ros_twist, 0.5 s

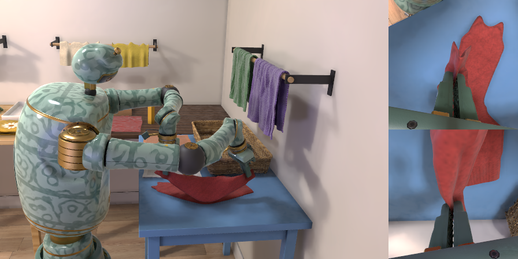R 674 -8 107, 40 16 -90, -34 94 1, 4. L 370 32 106, 0 0 -100, 59 81 0, 4. Base. Camera 261 -1232 715, 15 93 -33, 99 -15 4

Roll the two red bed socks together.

right_twist: {linear: {x: 0.001, y: 0.010, z: -0.001}, angular: {x: 0.01, y: -0.03, z: 0.00}}
right_gripper: {position: 0.001}
left_twist: {linear: {x: 0.000, y: 0.009, z: 0.000}, angular: {x: 0.00, y: 0.00, z: 0.00}}
left_gripper: {position: 0.000}
cmd_vel: {linear: {x: 0.000, y: 0.000}, angular: {z: 0.000}}
